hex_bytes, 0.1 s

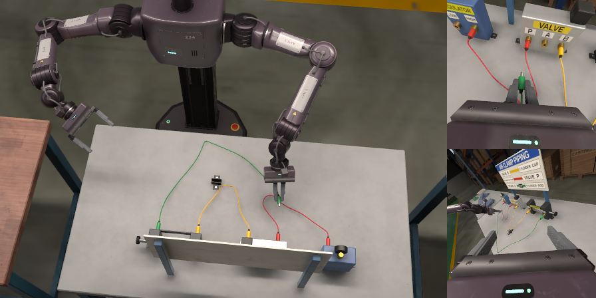R -450 1630 854, 76 39 -53, -65 36 -67, 110. L 191 1855 710, 3 75 -66, -100 0 -4, 13. Base. Camera 1954, -1 90 44, 100 1 0

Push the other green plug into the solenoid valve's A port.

8008008008008008000008638868A87C17F784CFF5800800800
